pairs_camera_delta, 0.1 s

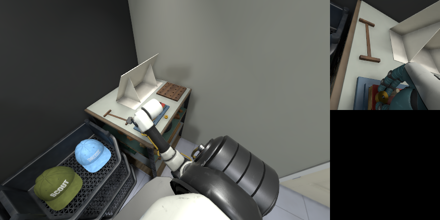R -131 75 670, -2 69 72, -59 -59 55, 15, tips 15 32 124, 24 63 125, 6 63 125, -9 40 61, -21 40 55. Base. Head -46 45. Camera 603, 1 -70 -72

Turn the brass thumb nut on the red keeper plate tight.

position x=-1 y=+0 z=+0 rotation rx=+0.0 ry=+2.8 rz=+1.6 grip=-15 thumb thumb_x=+2 thumb_y=+19 thumb_z=-7 index index_x=-2 index_y=-10 index_z=-3 middle middle_x=+0 middle_y=-10 middle_z=-4 ring ring_x=+0 ring_y=+1 ring_z=-3 little little_x=+0 little_y=+0 little_z=-1 | base forward=+0 left=+0 turn_left=+0.0
